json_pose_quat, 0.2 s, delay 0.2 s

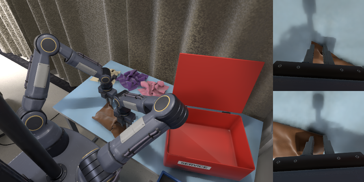R 358 -104 31, 0 -1 -100, 1 -100 1, 24. L 450 88 23, 1 0 -100, 0 -100 0, 22. Base. Camera -66 -451 868, 59 38 -72, 54 -84 0
{"right": {"position": [0.358, -0.104, 0.031], "rotation": [0.003, 1.000, 0.005, 0.000], "gripper": 0.024}, "left": {"position": [0.450, 0.088, 0.023], "rotation": [0.001, -1.000, -0.002, -0.006], "gripper": 0.022}, "base": [0.000, 0.000, 0.000]}

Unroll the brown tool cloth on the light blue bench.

{"right": {"position": [0.357, -0.103, 0.028]}, "left": {"position": [0.448, 0.086, 0.019]}}
